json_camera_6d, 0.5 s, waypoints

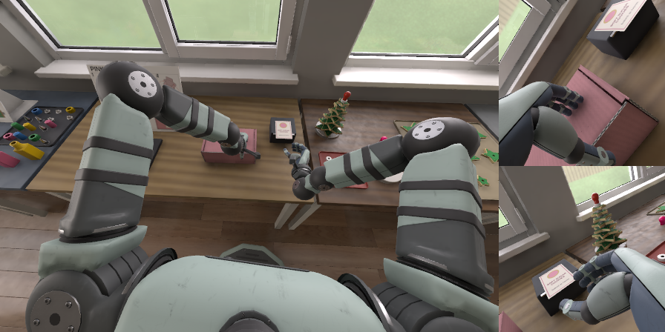R 161 -71 657, -50 -50 70, 84 -46 27, 29, tips 13 19 104, 17 60 106, 3 60 105, -11 61 102. L -25 -76 720, 1 43 90, -16 89 -43, 75, tips 13 3 104, 18 -85 105, 4 -84 104, -11 -82 102. Base. Head 7 58. Camera 662, 0 -53 -85
{"right": {"position": [0.161, -0.071, 0.657], "rotation": [-0.188, -0.733, -0.654, 0.844, -0.461, 0.274], "gripper": 0.029, "thumb": [0.013, 0.019, 0.104], "index": [0.017, 0.060, 0.106], "middle": [0.003, 0.060, 0.105], "ring": [-0.011, 0.061, 0.102]}, "left": {"position": [-0.025, -0.076, 0.720], "rotation": [0.987, 0.141, -0.079, -0.161, 0.891, -0.425], "gripper": 0.075, "thumb": [0.013, 0.003, 0.104], "index": [0.018, -0.085, 0.105], "middle": [0.004, -0.084, 0.104], "ring": [-0.011, -0.082, 0.102]}, "base": [0.000, 0.000, 0.000], "head": [0.125, 1.013]}

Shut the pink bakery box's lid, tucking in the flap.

{"right": {"position": [0.161, -0.071, 0.658], "rotation": [-0.188, -0.733, -0.654, 0.844, -0.461, 0.274], "gripper": 0.029, "thumb": [0.012, 0.018, 0.104], "index": [0.017, 0.060, 0.105], "middle": [0.003, 0.059, 0.105], "ring": [-0.010, 0.061, 0.102]}, "left": {"position": [-0.045, -0.101, 0.688], "rotation": [0.976, 0.189, -0.111, -0.219, 0.875, -0.431], "gripper": 0.072, "thumb": [0.013, 0.003, 0.104], "index": [0.018, -0.082, 0.105], "middle": [0.004, -0.081, 0.105], "ring": [-0.011, -0.082, 0.102]}, "base": [0.000, 0.000, 0.000], "head": [0.124, 1.012]}
